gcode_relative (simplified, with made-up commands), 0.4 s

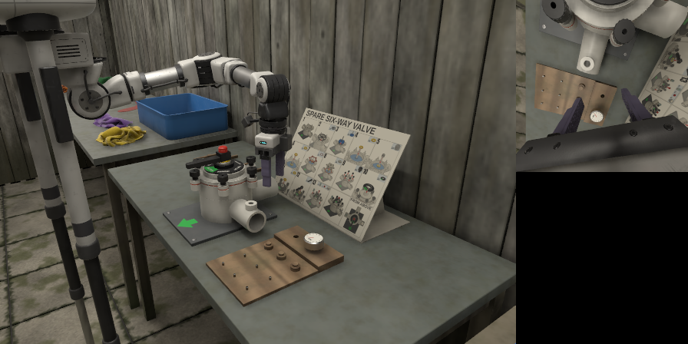R 517 -465 932, 0 1 -100, 92 38 0, 68. Base. Camera -109 -1154 1310, 60 71 -37, 76 -65 -3

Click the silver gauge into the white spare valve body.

G91 G1 X0.9 Y-82.2 Z-51.3 A-0.3 B0.4 C0.1 S68.2
